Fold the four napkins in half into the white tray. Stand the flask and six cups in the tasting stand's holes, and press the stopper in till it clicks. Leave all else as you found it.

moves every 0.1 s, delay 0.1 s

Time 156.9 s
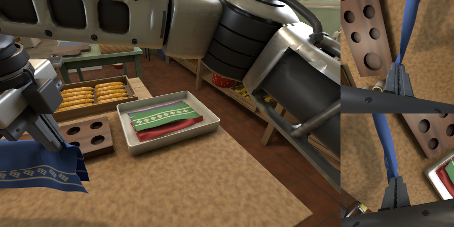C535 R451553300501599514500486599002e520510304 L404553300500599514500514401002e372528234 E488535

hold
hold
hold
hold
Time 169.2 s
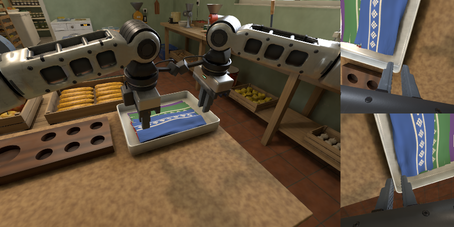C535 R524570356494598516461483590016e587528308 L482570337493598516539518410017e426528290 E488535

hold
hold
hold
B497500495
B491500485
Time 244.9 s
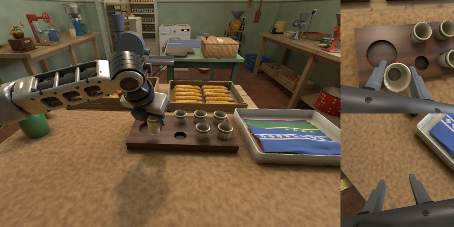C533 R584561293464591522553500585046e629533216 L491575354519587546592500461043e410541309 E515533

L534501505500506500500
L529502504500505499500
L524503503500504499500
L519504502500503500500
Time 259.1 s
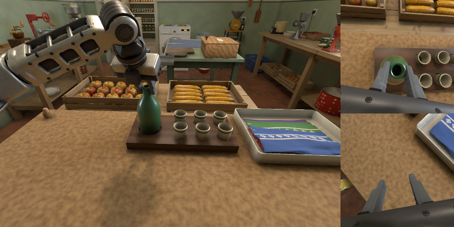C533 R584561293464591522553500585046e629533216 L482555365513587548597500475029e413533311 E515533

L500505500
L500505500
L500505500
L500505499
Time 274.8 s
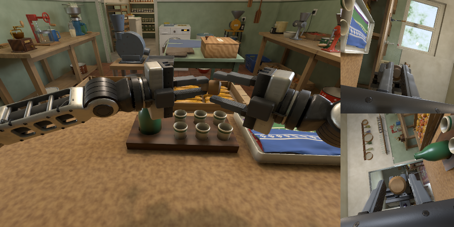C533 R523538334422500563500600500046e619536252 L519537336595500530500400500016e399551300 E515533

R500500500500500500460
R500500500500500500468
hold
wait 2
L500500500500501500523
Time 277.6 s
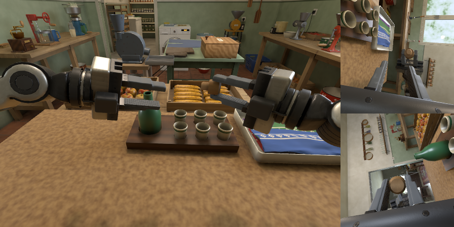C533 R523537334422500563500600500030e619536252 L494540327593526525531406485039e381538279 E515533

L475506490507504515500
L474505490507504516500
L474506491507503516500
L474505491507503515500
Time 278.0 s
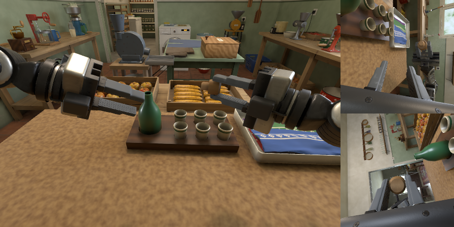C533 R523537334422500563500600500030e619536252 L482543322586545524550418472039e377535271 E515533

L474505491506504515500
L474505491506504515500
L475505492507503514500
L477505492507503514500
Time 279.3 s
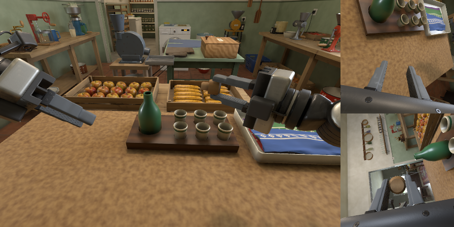C533 R523537334422500563500600500030e619536252 L460547314562574528575455452039e373532256 E515533

B500500515
B500500533
R498500500 L499500500 B500500549
B500500556
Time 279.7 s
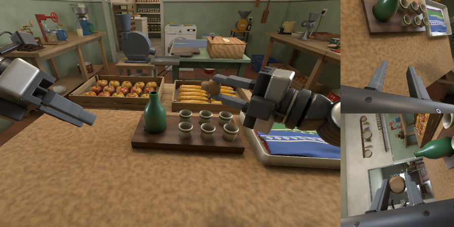C533 R523537334422500563500600500030e619536252 L460547314562574528575455452039e373532256 E515533

L499500500 B500500555
B500500546
B500500529
L501500500
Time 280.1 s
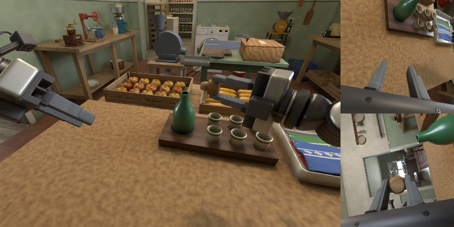C533 R523537334422500563500600500030e619535252 L459547314562574528575455452039e373532256 E515533

R502500500 L502500500
hold
hold
hold
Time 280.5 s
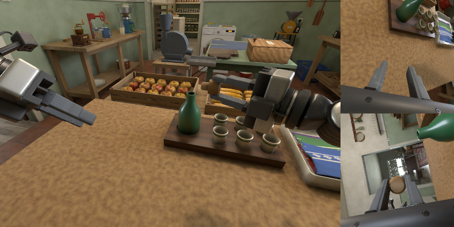C533 R523537334422500563500600499030e619536252 L460547314562574528575455453039e373532257 E515533

R500500501500500498500
R499500502500499497500
R499500502500499496500
R499500502500499495500
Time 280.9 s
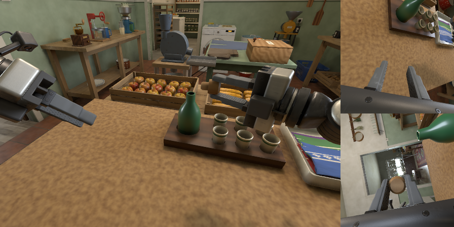C533 R523537335422502563502600500030e619534252 L460547314562574528575455452039e373532257 E515533

R499500503500498494500
R498500503500498493500
R498501503500498493500
R498500504499499492500
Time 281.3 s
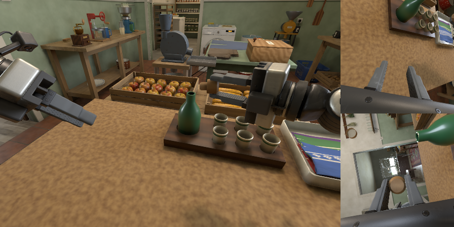C533 R522537336421509561511599500030e618528253 L460547314562574528575455453039e373532257 E515533

R499500505499498491500
R498500505500498490500
R498501505500498490500
R498500505500498489500
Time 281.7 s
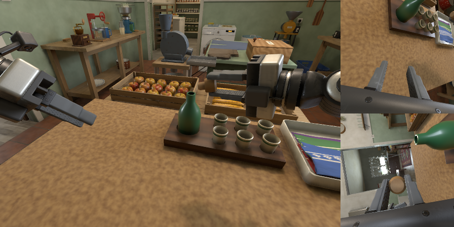C533 R521537338421519558524597500030e615520255 L460547314562574528575455453039e373532257 E515533

R498500506500497489500
R498500506499497488500
R498501506499497488500
R498500505500497488500
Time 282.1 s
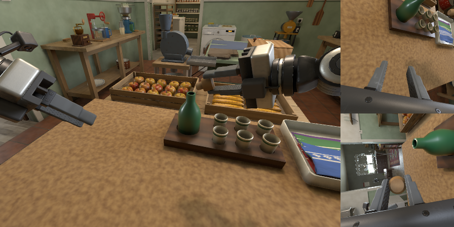C533 R520538340423533555540592501030e611511257 L460547314562574528575455453039e373532257 E515533

R498500505500497488500
R498500506500498489500
R498501506500498489500
R499500506500497488500
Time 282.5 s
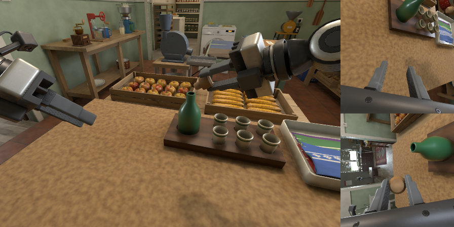C533 R519538343428546552556583503030e606505260 L460547314562574528575455453039e373532257 E515533

R499499506500497488500
R498500506499497488500
R498500506499497488500
R499499506500497488500
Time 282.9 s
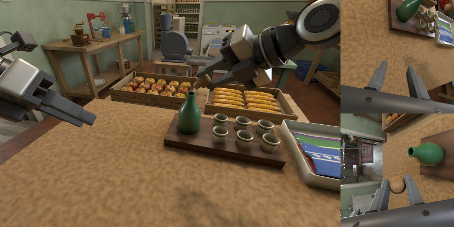C533 R519538345436559548570572505030e599500263 L460547314562574528575455453039e373532257 E515533

R499500506500497488500
R499500506500498489500
R499499506500498489500
R500499506500497488500
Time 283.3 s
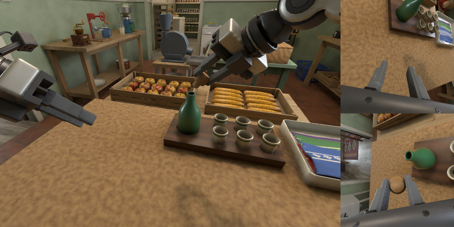C533 R518538348445570546581558508030e593496266 L460547314562574528575455453039e373532257 E515533

R499500506500497488500
R499500506500497488500
R500499506500497488500
R500499506500497489500
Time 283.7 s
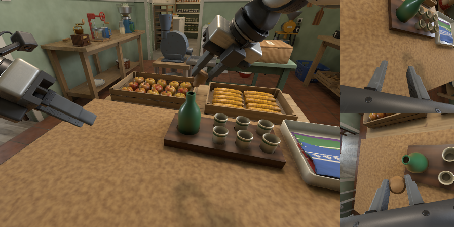C533 R518538351457579543590543512030e585493269 L460547314562574528575455453039e373532257 E515533

R499499506500497488500
R499499506500498488500
R499499506500498488500
R500499506500497489500
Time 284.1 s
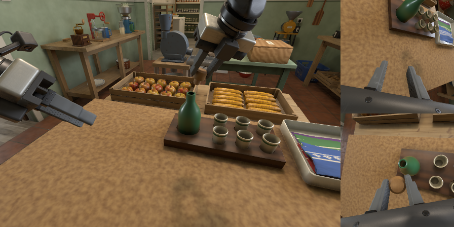C533 R518537353470586542595526516030e576491272 L460547314562574528575455453039e373532257 E515533

R500499506500497489500
R500499506499498489500
R499499506499498490500
R499501507500498491500e480501504
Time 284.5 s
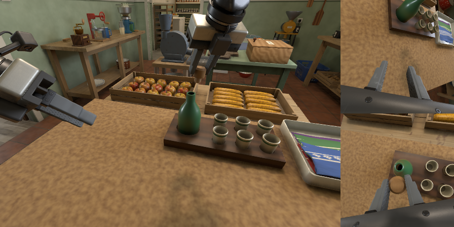C533 R518537356483590540598510520030e567491274 L460547314562574528575455453039e373532257 E515533

R498505509501498494500e483503505
R496509512500499497500e486509508
R496512513500500499500e488512510
R496513512e490511508
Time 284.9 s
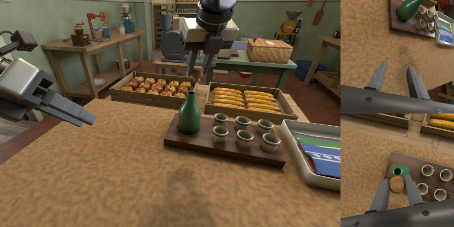C533 R517538360491591539598500522030e560493277 L460547314562574528575455452039e373532257 E515533

R497512509
R497511507
R498511505
R499510502
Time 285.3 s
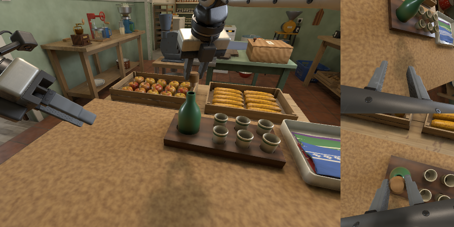C533 R515544364491591540598500522030e556498280 L460547314562574528575455453039e373532257 E515533

R500506500
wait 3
R500500500
R500501501
R500502501
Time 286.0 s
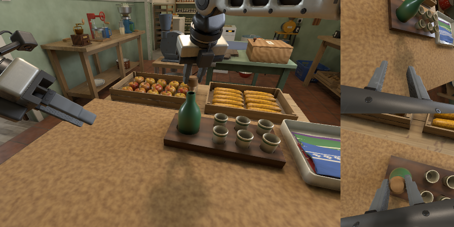C533 R515547365491591540598500522030e557499281 L460547314562574528575455452039e373532257 E515533

R500503501
R500503501
R499503501
R499504501
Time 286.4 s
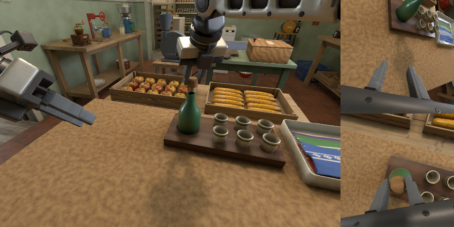C533 R515548365491591540598500522030e557499281 L460547314562574528575455452039e373532257 E515533

R500504501
R501504500
R500504500
R500505500
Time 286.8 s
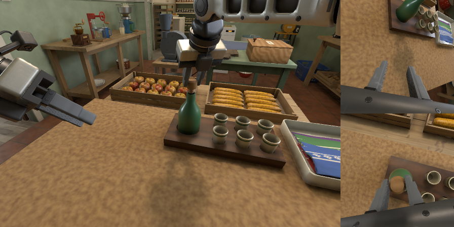C533 R515549365491591540598500522030e557500281 L460547314562574528575455453039e373532257 E515533

R500505500
R500504500
R500504500
R500504500
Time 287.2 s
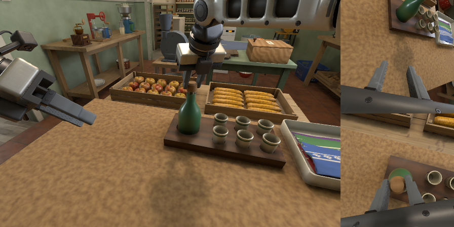C533 R515551365491591540598500522030e557501282 L460547314562574528575455452039e373532257 E515533

R500504500
R500503500
R500503500
hold
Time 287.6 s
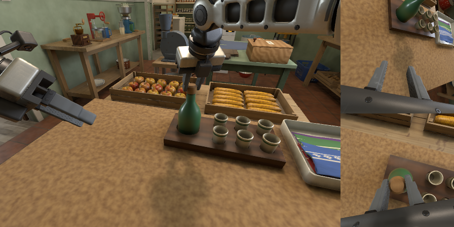C533 R515553365491591540598500522030e557501282 L460547314562574528575455453039e373532257 E515533

R500501500
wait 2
R500503500
R500506500
R500509500
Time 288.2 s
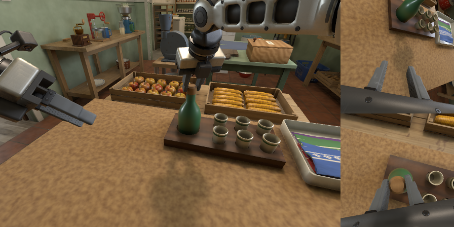C533 R515553366491591540598500522030e558501282 L460547314562574528575455452039e373532257 E515533

R500512500
R500514500
R500516500
R500517500
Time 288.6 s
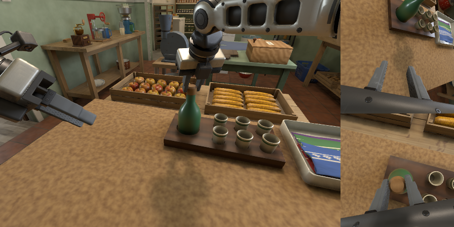C533 R515554366491590542598500522030e558501282 L460547314562574528575455452039e373532257 E515533

R500518500
R500519500
hold
R500519499
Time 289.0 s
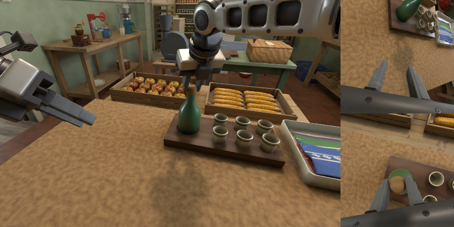C533 R515554366490590542598500522030e559501282 L460547314562574528575455452039e373532257 E515533

R500519499
R500520499
hold
hold
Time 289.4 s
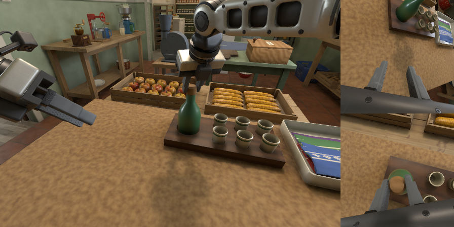C533 R515554366490590543598500522030e559501282 L460547314562574528575455452039e373532257 E515533

hold
R500520499
R500523499
R500524499
R500524499
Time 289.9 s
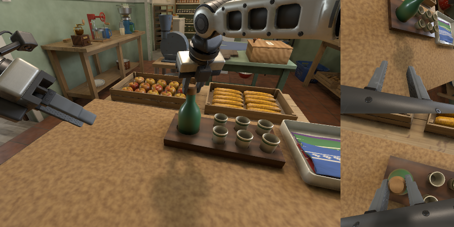C533 R515556366490590542598500522030e559502283 L460547314562574528575455452039e373532257 E515533

R500522499
R501523499
R500523499496499499500
R500523499
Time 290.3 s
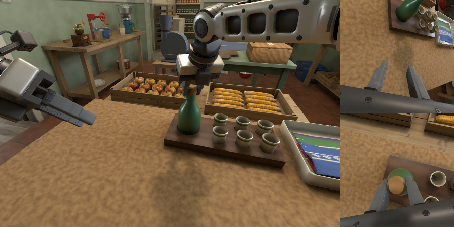C533 R515557366490590543598500522031e559502283 L460547314562574528575455452039e373532257 E515533

R500522499
hold
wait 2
R501518499
R501517499
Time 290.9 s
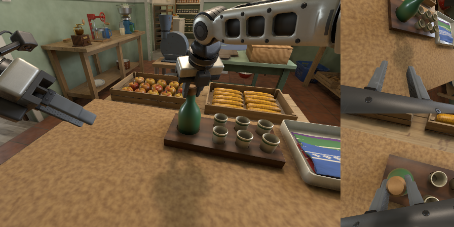C533 R515558366490590542598500522030e560503283 L460547314562574528575455452039e373532257 E515533

R501516499
R500514499
R500513499
R500511499
R500510499
R500509499
R500508500
R500507500
hold
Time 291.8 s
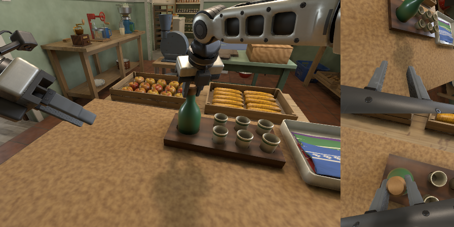C533 R515558366491591541598500522030e559503283 L460547314562574528575455452039e373532257 E515533

hold
R501506499
R500505499
R500504500
R500502500
R500501499
R500499499
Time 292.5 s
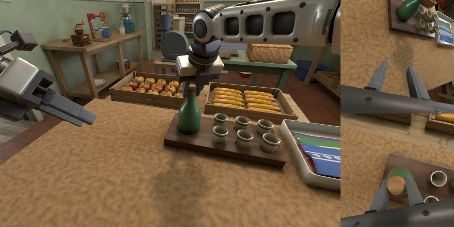C533 R515558366491591540597500522030e559503283 L460547314562574528575455452039e373532257 E515533

R500498500
R500496500
hold
R501496500
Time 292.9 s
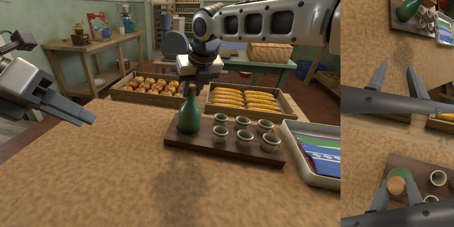C533 R515558365491592539597500522030e558503283 L460547314562574528575455453039e373532257 E515533

hold
hold
R500499500
hold
hold
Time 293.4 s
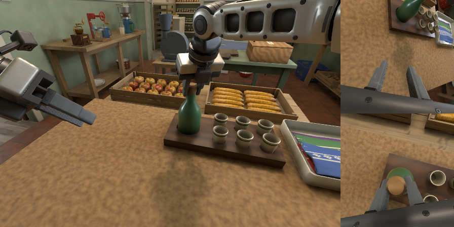C533 R515557365491591539597500522030e559503283 L460547314562574528575455452039e373532257 E515533

hold
R500500500
R500501500
R500502500
R500503499
R500502499
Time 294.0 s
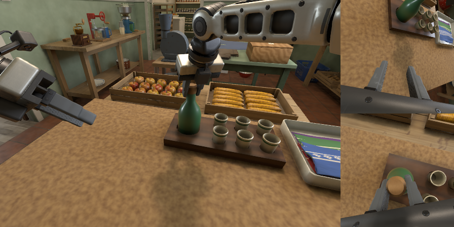C533 R515558365491591539597500522030e558503283 L460547314562574528575455453039e373532257 E515533

R500501500
R500501500
R500502500
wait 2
R500502500500500500525
hold
